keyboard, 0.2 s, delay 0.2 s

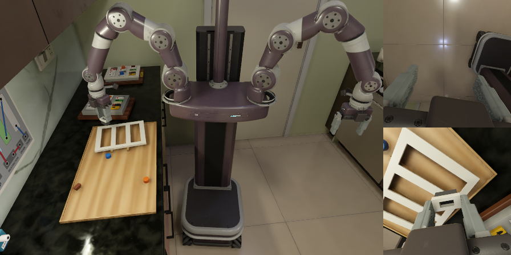R -425 655 948, 1 100 -1, -84 1 55, 45. L 627 632 789, 0 100 0, -100 0 6, 94. Base. Camera 770, -1 61 79, 100 2 0

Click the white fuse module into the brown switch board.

R> a1 w48 q6 x10
